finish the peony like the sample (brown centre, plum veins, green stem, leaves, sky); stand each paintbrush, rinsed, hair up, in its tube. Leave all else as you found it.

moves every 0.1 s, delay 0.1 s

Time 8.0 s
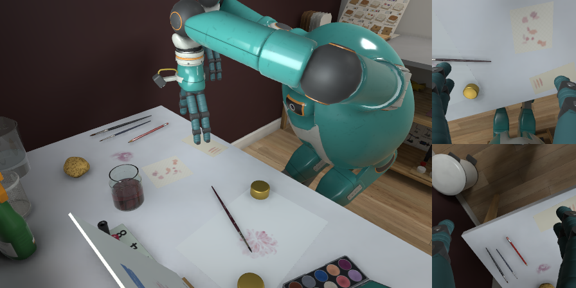C532 R497581504500600499538499408126t500425646i512574647m488574647e502537577 L490582408500600500463500593126t500575645i512426647m488426647e550535364

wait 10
B499501505
B496502518
B492504535
B489506551
B487507561
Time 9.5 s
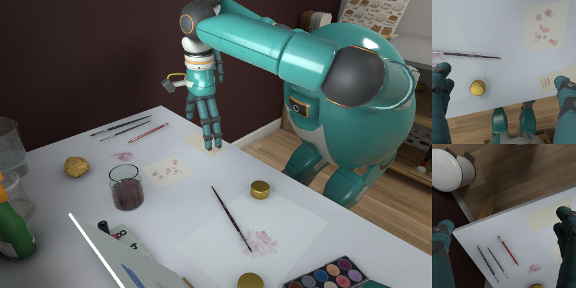C532 R498581496500600499545499410126t500425646i512574647m488574647e499537571 L498582400500600500456501590126t500575645i512426647m488426647e558535361

B485507566
B485507567
B486507562
B488506552
B492504538
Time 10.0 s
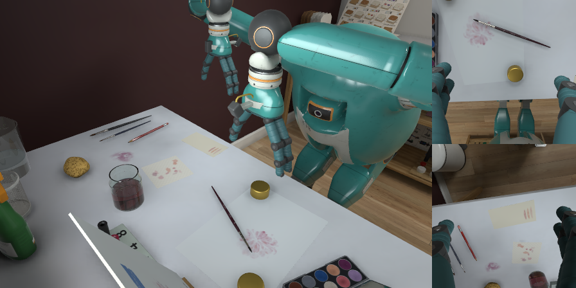C532 R506580470500600499564499423126t500425646i512574647m488574647e489537544 L529582377500600500436500577126t500575645i512426647m488426647e596535353

B496502520
hold
hold
hold
hold
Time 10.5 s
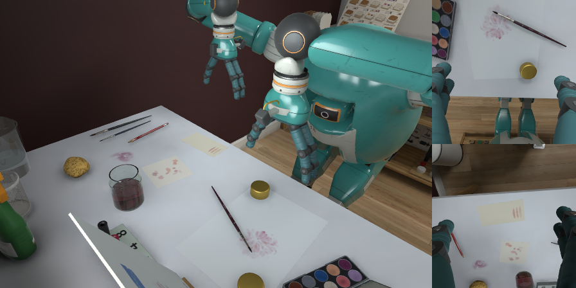C532 R509581465500600499568499427126t500425646i512574647m488574647e488537535 L537582373500600500432500574126t500575645i512426647m488426647e608535352

hold
R500502488500495500500t500508500i500492500m500492500 L505493497500503507500
R499504473501489500500t500512500i500488500m500488500 L510486493499506515500
R499506459501483500500t500511500i500489500m500489500 L515480487497507523500
R498508449501480500500t500509499i500490499m500490499 L517477485495508528500
R499509446501480500500t500507500i500489500m500489500 L516478486492508530500
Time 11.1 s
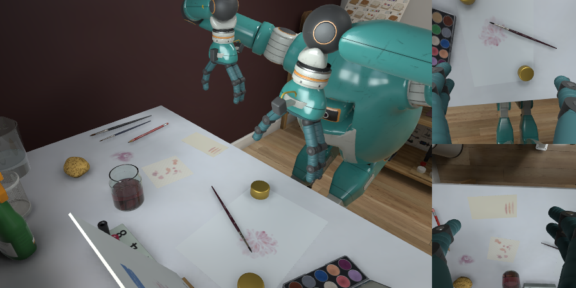C532 R508583452500600500581500441107t500437646i512561647m488561647e483538517 L540575369475597498441486579126t500575645i512426647m488426647e629536347

R500510446500481501500t500506500i500489500m500489500e497506444 L514482488490506530500
R500512445499483500500t500506500i500488500m500488500e501505448 L513484488488505530500
R501512446499485500500t500507500i500489497m500489497 L512485488487505529500
R501512446499484500500t500507499i500489492m500489492 L513482487485505528500
R501513446499482500500t500508500i500487486m500487486 L514478485482506527500
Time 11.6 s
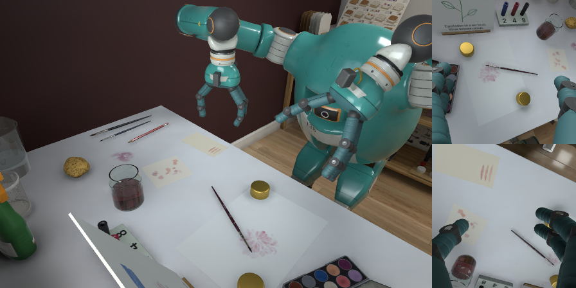C532 R508588425500600501594500467083t500446646i512546646m488546646e483541494 L546566362431571487459477588126t500575645i512426647m488426647e656539347

R501513447499477500500t500509497i500488487m500488487 L515473484480507525500
R501513449499472500500t500509494i500489491m500489491 L515472484479507522500
R501512453499470500500t500509490i500490496m500490496e518506461 L512476487482505517500
R500510458499470500500t500512487i500490499m500490499 L508484491487503511500
R500507468498476501500t500511490i500495500m500495500 L504492495493502506500
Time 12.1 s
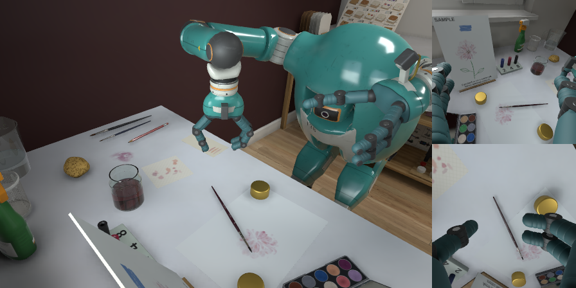C532 R508595398501600501599499511050t500460640i512527631m488527631e490547469 L553552354407530479476495597126t500575645i512426647m488426647e682540357

R500505479499483501500t500509494i500495500m500495500 L501497498
R500502490499491500500t500506498i500496500m500496500
Rt500505499
R499500500t500505500
Rt500504499
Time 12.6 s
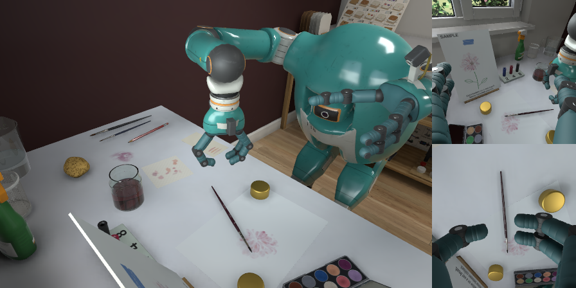C532 R508597388500600500593500537029t500473629i512519631m488519631e495549461 L554550353405524479478500598126t500575645i512426647m488426647e684539359

R500500500t500508497i500495498m500495498
R501502500t500501500i500499500m500499500 Lt500496500i500504500m500504500
R501511499t500506498i500495498m500495498 Lt500488500i500512500m500512500
R501523497500499500500t500501502i500502501m500502501 Lt500488500i500512500m500512500
R501537495 Lt500490500i500511500m500511500
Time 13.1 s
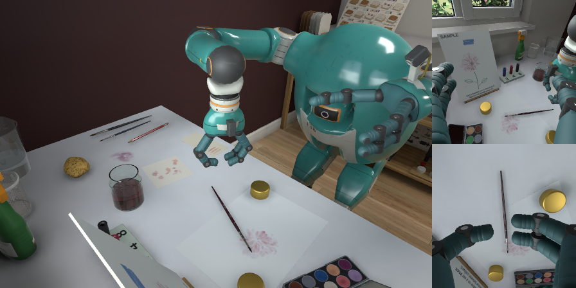C532 R508599388500600500593500537019t500480628i512516630m488516630e495550461 L554550353405524479478500598122t500570646i512431647m488431647e684539359

R501545495500499500500 Lt500493500i500511500m500511500
R501546496500499500500e501522495 Lt500494500i500511500m500511500
R502541496e502518496 Lt500495500i500511500m500511500
R501531497 Lt500494500i500511500m500511500
R500524499 Lt500493500i500511500m500511500
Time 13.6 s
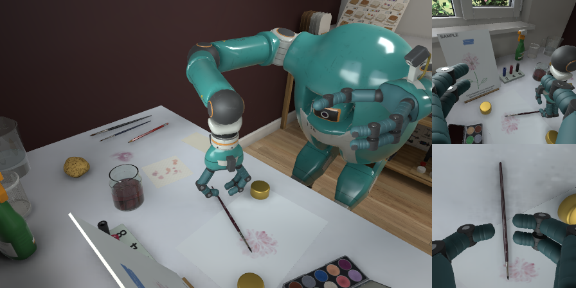C532 R509620385500600500592500539020t500481630i512518631m488518631e496561458 L554550353405524479478500598091t500557646i512449647m488449647e684539359

R500516500 Lt500492500i500511500m500511500
R500510500 Lt500491500i500512500m500512500
Lt500491500i500512500m500512500
Lt500491500i500512500m500512500
Lt500491500i500506500m500506500
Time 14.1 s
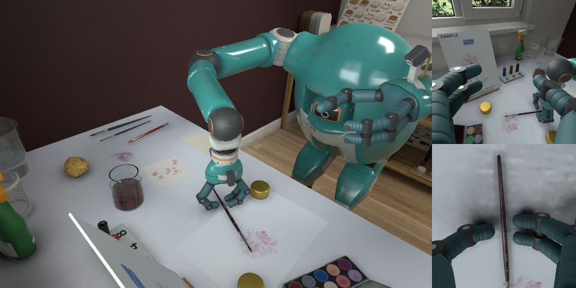C532 R509628385500600500592500539020t500481630i512518631m488518630e496565458 L554550353405524479478500598063t500545646i512466647m488466647e684539359

Lt500489500i500505500m500505500
Lt500488500
Lt500497499i500505499m500505499
Rm500501501 Lt500488496i500510497m500510497
Lt500495499i500502499m500502499
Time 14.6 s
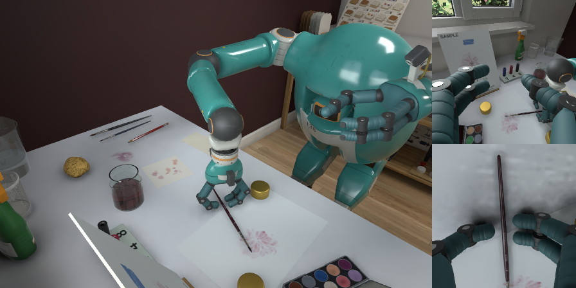C532 R509628385500600500592500538020t500481630i512518631m488518630e496565458 L554550353405524479478500598040t500531646i512474647m488474647e684539359

Lt500489498i500505499m500505499
Ri500501500 Lt500501501i500495501m500495501
Lt500503501i500495501m500495501
Rt500504500i500496500m500497501
Rt500505500i500495500m500496501
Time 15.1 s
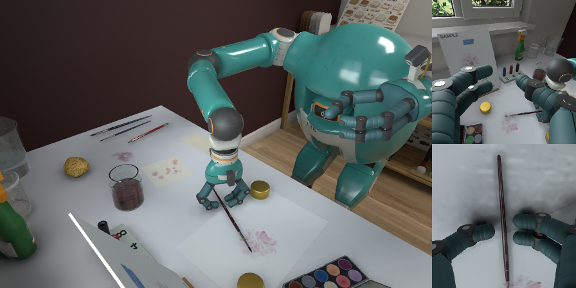C532 R509628385500600500592500538020t500481630i512518630m488518630e496565458 L554550353405524479478500598031t500525645i512477646m488477646e684539359

Rm500495500
Rt500504500i500495500m500495500
Rt500503500i500495500m500495500
Rt500503500i500495500m500495500
Rt500503500i500495500m500495500
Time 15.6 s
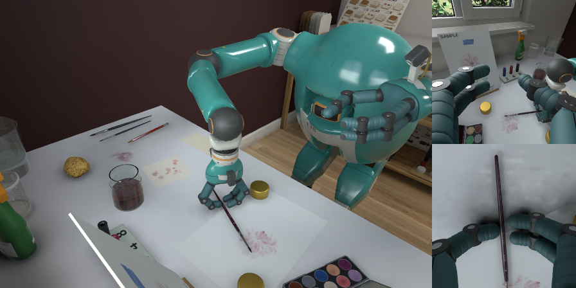C532 R509628385500600500592500539008t500487629i512511631m488513630e496565458 L554550353405524479478500598036t500527645i512474646m488474646e684539359

Rt500504500i500495500m500495500
Rt500504500i500495500m500495500
Rt500500499i500499500m500499500
Rt500502498i500497499m500497499
Rt500504497i500496498
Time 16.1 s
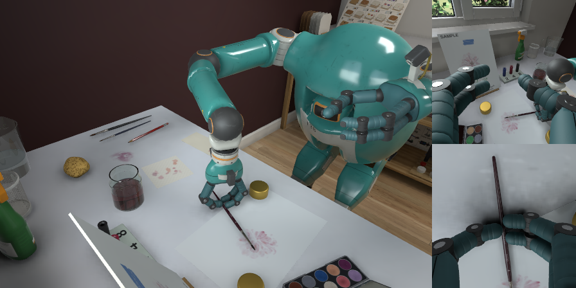C532 R509628385500600500592500539001t500490630i512507631m488509631e496565458 L554550353405524479478500598036t500527645i512474646m488474646e684539359

Rt500504498
hold
hold
hold
R500501500
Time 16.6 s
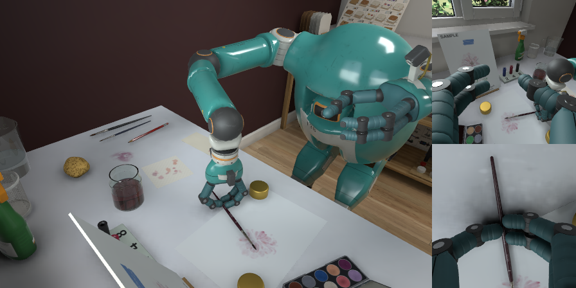C532 R509628385500600500592500538001t500490629i512506631m488509631e496565458 L554550353405524479478500598036t500527645i512474646m488474646e684539359

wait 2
R500498500 L495503506494503497500t500499500i500501500m500501500
R500495500 L490507513487506494500t500491498i500507499m500507499
R500490500 L484511520480509492500t500497500i500502500m500502500
R500484501 L481513523475511490500t500490497i500508498m500508498
R499470502500501498500 L479514526473512490500t500503502i500498501m500498501
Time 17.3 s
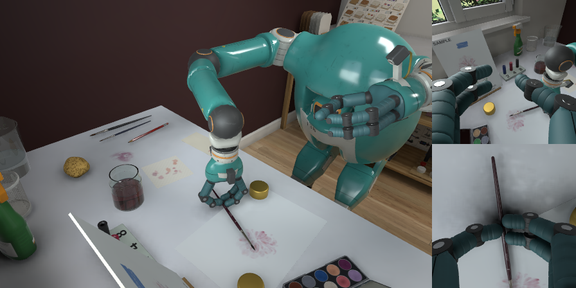C532 R509626385500600500592500538000t500490629i512506631m488508631e496564458 L550553358406527482486518597027t500522644i512478646m488478646e679540356

R497458504500504495500 L479514527473513490500e467502484
R493455513501508490500 L479514526474514490500t500506502
R489458524501511486500 L479513526473515491500
R486462531502514482500e481488532 L479514526474515491500
R485465535504516480500 L479514526474516492500
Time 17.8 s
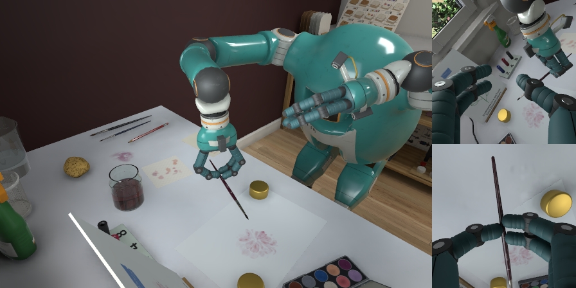C532 R507606391513599500595488529000t500490629i512506631m488508631e492556465 L539560372408537489516563576032t500525646i512476647m488476647e661541347

R485466535505515480500 L479514526474517492500
R486470533506514481500 L479515526474517493500
R489477526505511485500 L476515526474517494500e461496497
R493485517504507490500 L474517525475517494500e457495501
R497492509502503494500 L470518521479515495500e457498502
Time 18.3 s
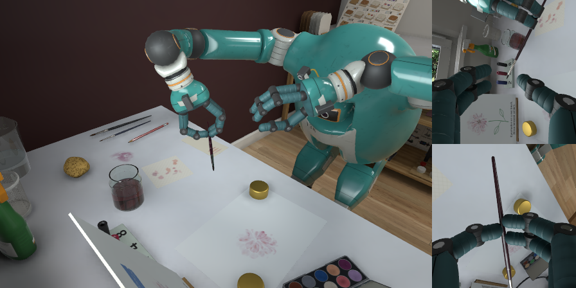C532 R501589408545589499589455502000t500490629i512506631m488508631e484554481 L527568387411545497543586529032t500525646i512476647m488476647e641541344

L468520516485512497500e460503503
L467520510491507498500
L469519504496503499500
L474515500
L482511500
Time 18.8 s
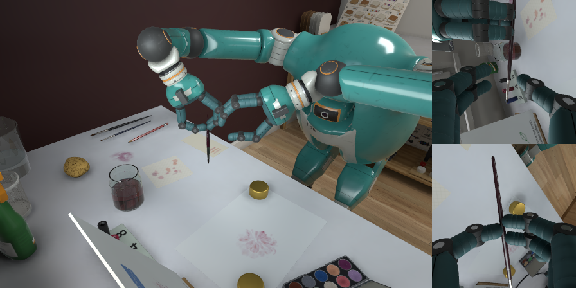C532 R500587410550587499587450499000t500490629i512506631m488508631e483554482 L511579394414550501550586499032t500525646i512476647m488476647e619543346

L491505500
hold
hold
hold
L499502501500499500500t500494500i500505500m500505500
L496505502499498500500
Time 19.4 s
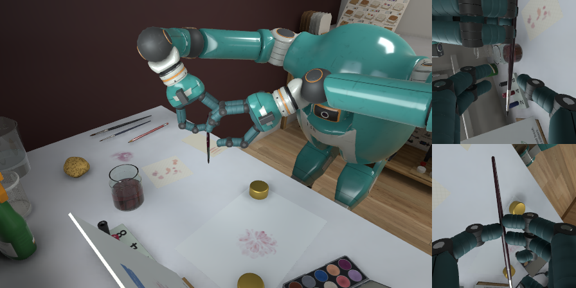C532 R500587410550587499587450499000t500490629i512506631m488508631e483554482 L506582394413550502550587499032t500525646i512476647m488476647e615545347

L493509503498497500500i500505500m500505500
L492512503498497500500t500493498i500506499m500506499
L494511503498497500500t500499500i500502500m500502500
L496507502
Li500499500m500499500
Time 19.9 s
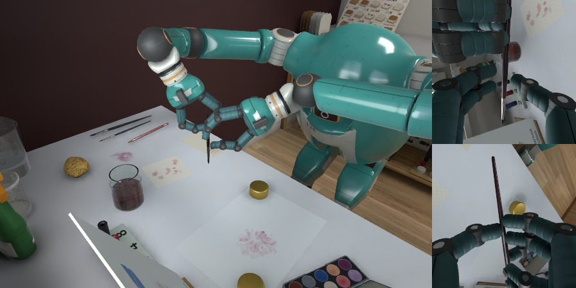C532 R500587410550587499587450499000t500490629i512506631m488508631e483554482 L503586396414550496550586499017t500517645i512483646m488483646e609548348

hold
L500500500
hold
Lt500496500i500504500m500504500
Lt500497499i500502499m500502499
Lt500497500i500503500m500503500
Lt500497499
Li500502500m500502500
Lt500499500i500501500m500501500
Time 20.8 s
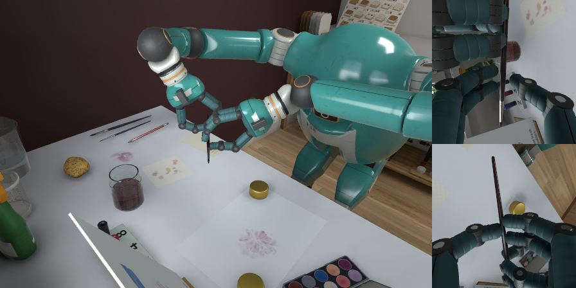C532 R500587410550587499587450499000t500490629i512506631m488508631e483554482 L502587396414550495550587499012t500515645i512485646m488485646e609549349

Lt500501500
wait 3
Lt500497500i500503500m500503500
Li500504500m500504500
Lt500496500i500504500m500504500
Lt500496500i500505500m500504500
Li500505500m500504500
L500501500t500501500i500499500m500502500
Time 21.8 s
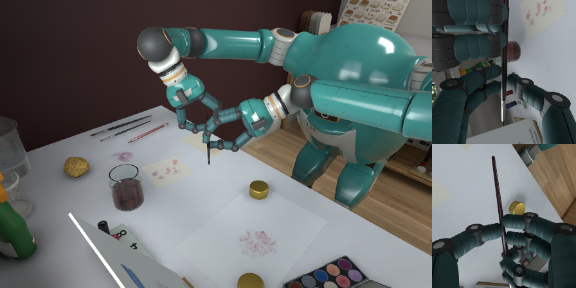C532 R500587410550587499587450499000t500490630i512506631m488508631e483554482 L502587396414550495550587499005t500512645i512489647m488490647e609549349

Lt500498499i500502499m500502499
Lt500497499
Lt500496499i500503499
hold
Li500503499m500502499
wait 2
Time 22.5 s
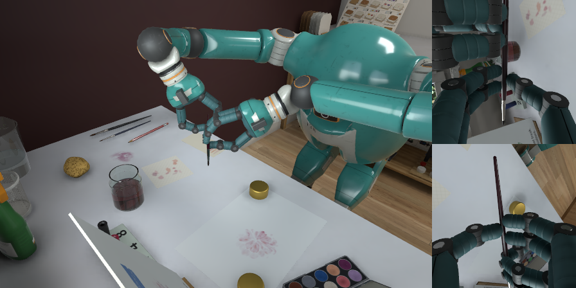C532 R500587410550587499587450499000t500490630i512506631m488508631e483554482 L502587396414550495550587499004t500511645i512490647m488490647e608549349

Lt500494498i500506498m500505498
Lt500491496i500508497m500507497
Lt500490496i500509497m500508497
Lt500490495i500509496m500508497
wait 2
Rt500502499i500498499
Rt500500499i500499500m500499500
Rt500498500i500502500m500502500
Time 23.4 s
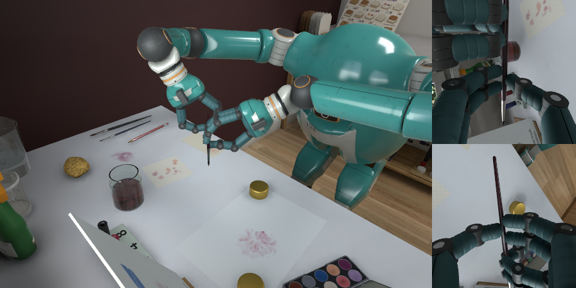C532 R500587410550587499587450499001t500490630i512506631m488508631e483554482 L502587396414550495550587499002t500510645i512491647m488491646e608549349

Rt500497500i500503500m500503500
Rt500496500i500506500m500505500
Rt500491501i500512500m500510500
Rt500493500
hold
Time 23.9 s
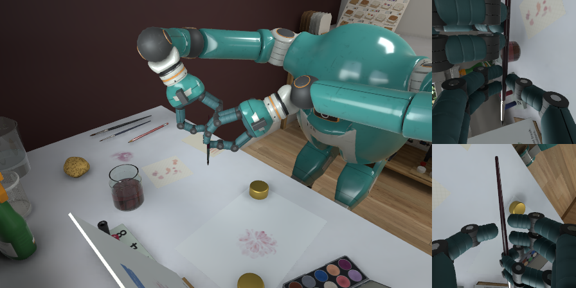C532 R500587410550587499587450499015t500483630i512514631m488515631e483554482 L502587396414550495550587499002t500510645i512491646m488491646e608549349

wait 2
Ri500500499
hold
R497496500
R493488500
R489479504500502502500
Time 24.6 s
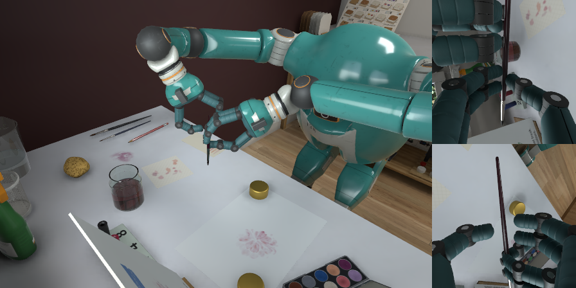C532 R499586410550587499587450499022t500480630i512519630m488519631e483554482 L502587396414550495550587499002t500510645i512491646m488491646e609549349

R486473512501504506500
R487476525501508512500 L496498501502498501500
R494487538500512518500e492480549 L489494502507496501500
R500495547499515521500 L481490503512495502500
R503498553499517523500 L472485502519492503500
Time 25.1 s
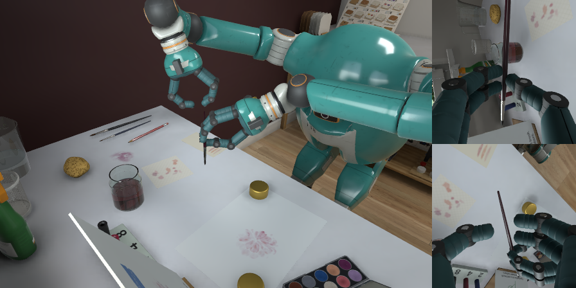C532 R494576423530595494594469486022t500480630i512519630m488519631e482545493 L499586396413550496549587507002t500510645i512491646m488491646e607550349

R503498553498517523500 L464481500525489504500
R503499543497514519500 L461481499527488504500
R502499528498509512500 L462482497527489503500e478507512
R501500514500505506500 L462483493528489503500e480507512
L463483491528489504500e481509512
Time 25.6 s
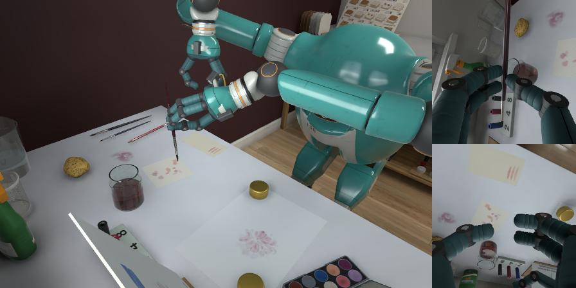C532 R494575444495599487593499462022t500480630i512519630m488519631e483539521 L480576396411546500539575554002t500510645i512491646m488491646e596554354

L465487489528490503500
L465488488529490502500
L465490487529490502500
L466495486528490502500
L466503487527491502500
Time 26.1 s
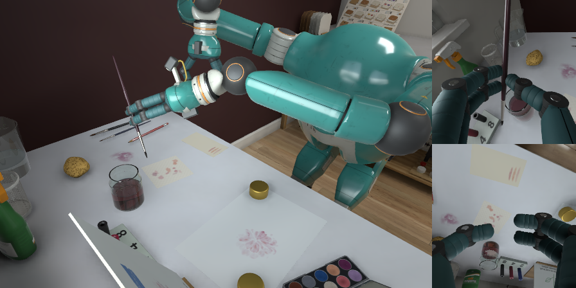C532 R494575444495599487592500462022t500480630i512519630m488519631e483539522 L460569390409541506523536591002t500510645i512491646m488491646e585559362

L467510489525492502500
L475515493518494501500
L484514497511496500500
L492508499
hold
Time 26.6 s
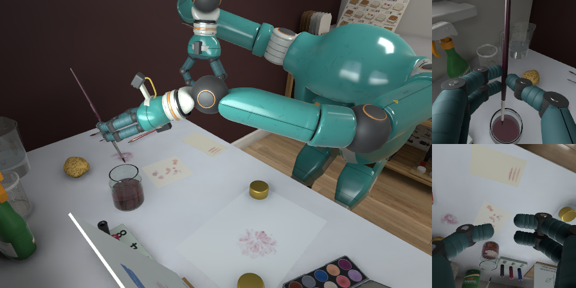C532 R494575444495599487592500462022t500480630i512519630m488519631e483539522 L447575387408537510512503599002t500510645i512491646m488491646e575565372

hold
L501501500
L501508501500499501500t500487494i500510495m500511495
L502518502501499501500i500511495
L502530503t500486494
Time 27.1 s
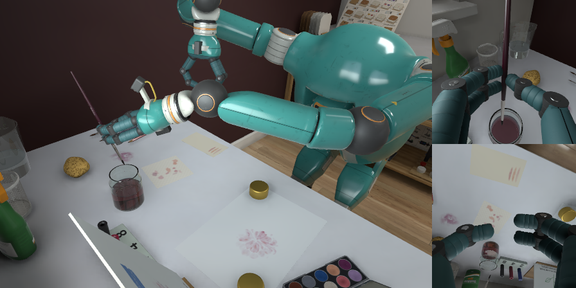C532 R494575444495599487592500462022t500480630i512519630m488519631e483539522 L447577387407536509511503599002t500510645i512491646m488491646e575566373

L501536502501500500500i500511496
L501540502
L501536500
L504523495
L505508493
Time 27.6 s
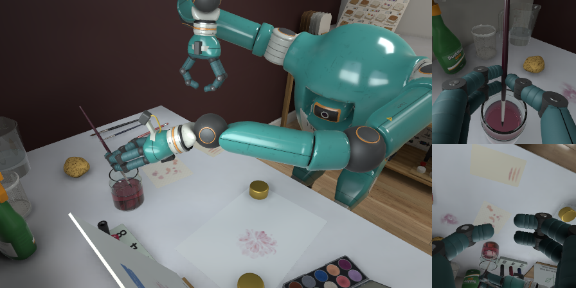C532 R494575444495599487592500462022t500480630i512519630m488519631e483539522 L448596388407536510511501599002t500510645i512491647m488491646e577577373

L498500502
L490499513
L497499505
L508500490
L503500494
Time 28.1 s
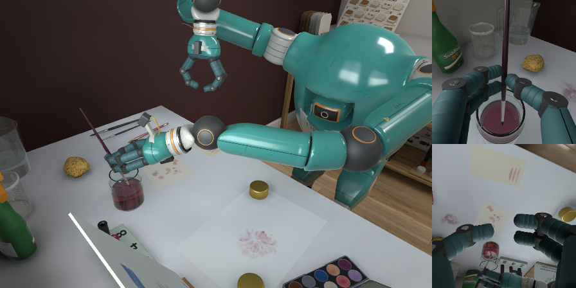C532 R494575444495599487592500462022t500480630i512519630m488519631e483539522 L448596388407536509511502599002t500510645i512491647m488491646e576577374

L492500510
L497499506
L508501490
L503501494
L492500510
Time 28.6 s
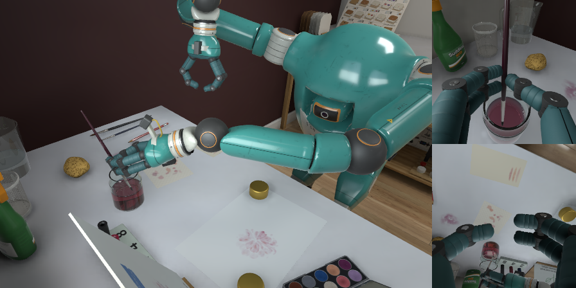C532 R494575444495599487592500462022t500480630i512519630m488519631e483539522 L449596386407537509510502599002t500510645i512491647m488491646e577578372

L497499506
L508500490
L503500494
L493500510
L497500506
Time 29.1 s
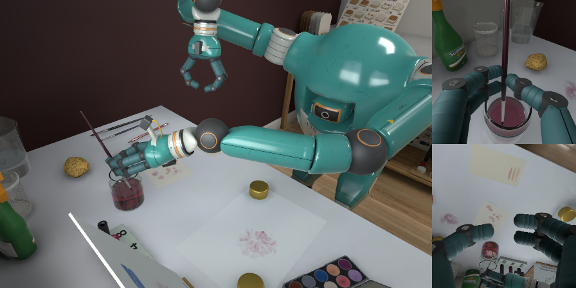C532 R494575444495599487592500462022t500480630i512519630m488519631e483539522 L448596388407536510511501599002t500510645i512491647m488491646e577578372

L507500490
L503500494
L493500510
L497500505
L507500491
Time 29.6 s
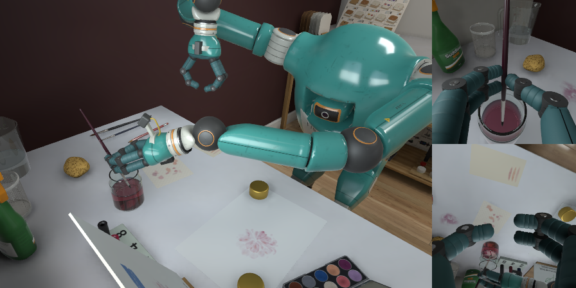C532 R494575444495599487592500462022t500480630i512519630m488519631e483539522 L447596390407536510511502599002t500510645i512491647m488491646e576578374

L503500495
L493500510
L497500505
L507500490
L503500495
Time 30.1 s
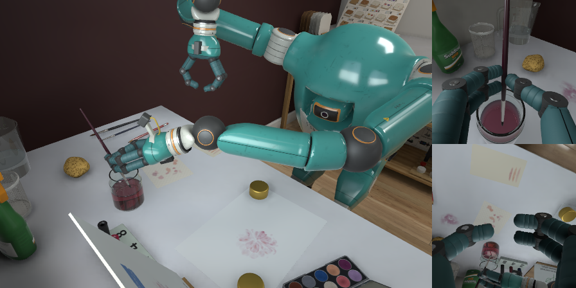C532 R494575445495599487592500462022t500480630i512519630m488519631e483539522 L448596388407537509511502599002t500510645i512491647m488491646e576578374

L493500510
L497500505
L507500490
L503500495
L493500510
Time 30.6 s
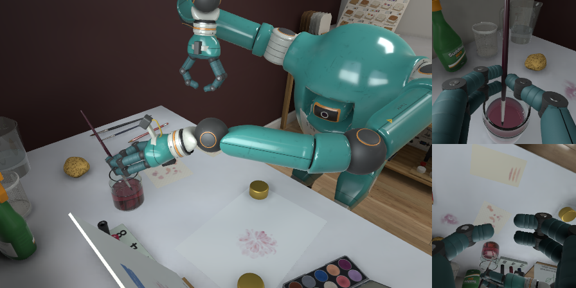C532 R494575444495599487592500462022t500480630i512519630m488519631e483539522 L449596386407536509510502599002t500510645i512491647m488491646e577578372

L497500505
L507500490
L503500495
L492496511
L491477513
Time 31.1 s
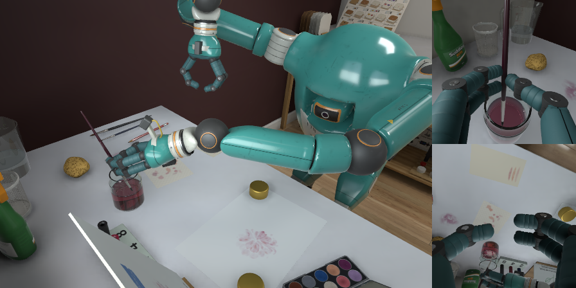C532 R494575444495599487592500462022t500480630i512519630m488519631e483539522 L448596388407536510511501599002t500510645i512491647m488491646e577578372

L499457502
L506446493
L511449490
L523465483500500499500
L535483476500500498500
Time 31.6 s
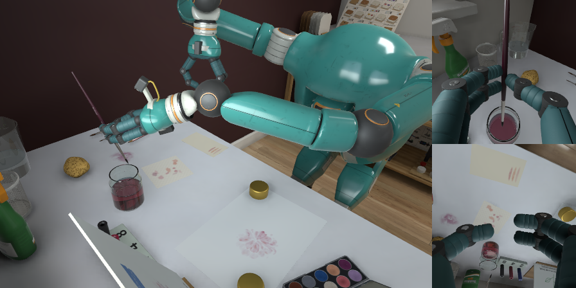C532 R494575444495599487592500462022t500480630i512519630m488519631e483539522 L450574387407536509511502599002t500510645i512491647m488491646e576567371

L542499471500499497500
L543505471500499497500
L543510471500500497500
L543510471500500497500
L543511471500499496500i500512495
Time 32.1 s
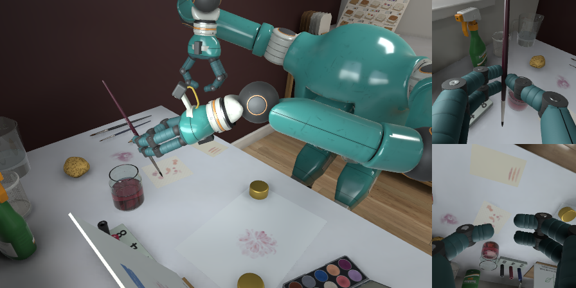C532 R494575444495599487592500462022t500480630i512519630m488519631e483539522 L472574371409541508509501600002t500510645i512491647m488491646e595567354

L541511471500499495500
L540512471501498493500
L539513471501498492500
L538515470500497490500
L536517470500497489500
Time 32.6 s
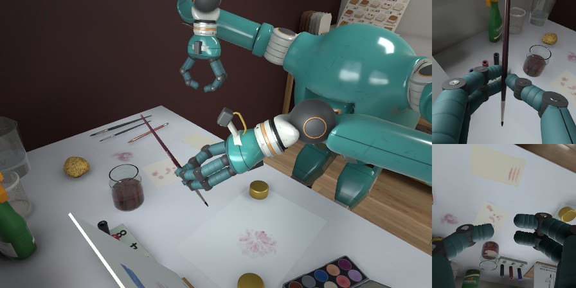C532 R494575444495599487592500462022t500480630i512519630m488519631e483539522 L494581355414551505506500600002t500510645i512491647m488491646e616567345

L535518471500497487500e523490495
L535520470500496486500
L534520470500495486500
L534525470500495486500
L533527471500495487500
